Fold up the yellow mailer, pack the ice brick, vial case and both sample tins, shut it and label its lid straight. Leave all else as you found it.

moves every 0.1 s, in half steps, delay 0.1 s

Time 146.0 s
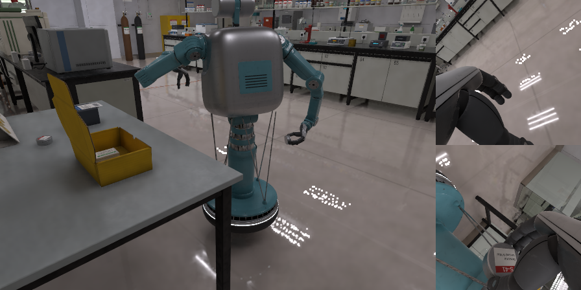C524 R606669651404525488518519403046t515515624i521576625m504576626e637582660 L442601724499600501445501417073t515497625i521409626m504409626e403570640

R500460500e504462491 L500460500e508460497
R501460498e501464492 L500462500498500499500e508460497
R500458500e501462492 L500460500e510458497
R500456500e501460492 L500458500e508456497
R498456499t503527494e504460491 L500458500e508456497
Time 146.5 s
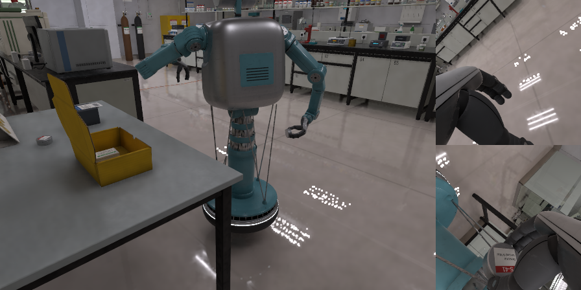C524 R606658651404525488518519403046t515515624i521576625m504576626e638572658 L442590724500600500445500417073t515497625i521409626m504409626e405559639

R499458497e503460493 L500458500e508458497
R500456500e503460493 L500456500e508458497
R502458501e501462492 L500458500e508458497
R500458500e501462492 L500460500e507458498
R500458500e500462494 L500462500e507458498
